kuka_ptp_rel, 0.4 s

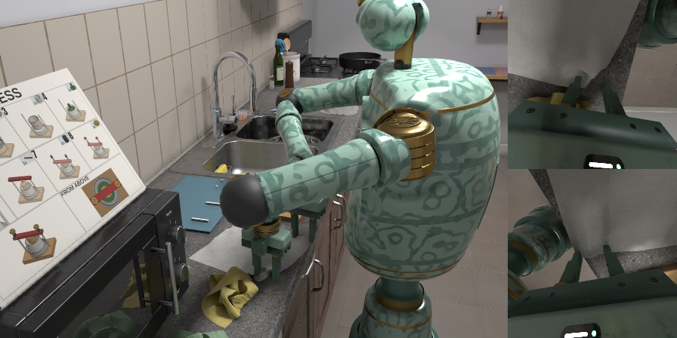R joints 81 20 -116 124 88 -87 65, 262 -63 14, 0 0 -100, 95 -32 0, 40. L joints 86 35 -117 121 90 -80 7, 330 139 20, 1 0 -100, -95 31 -1, 40. Torso joints 429. Base. Camera 128 1126 726, 20 -90 -39, -98 -21 -4

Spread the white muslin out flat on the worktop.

R: PTP_REL {A1 -0.06, A2 -0.08, A3 -0.04, A4 0.04, A5 -0.08, A6 -0.03, A7 0.16}
L: PTP_REL {A1 -0.08, A2 0.06, A3 -0.10, A4 0.29, A5 -0.25, A6 -0.04, A7 0.32}
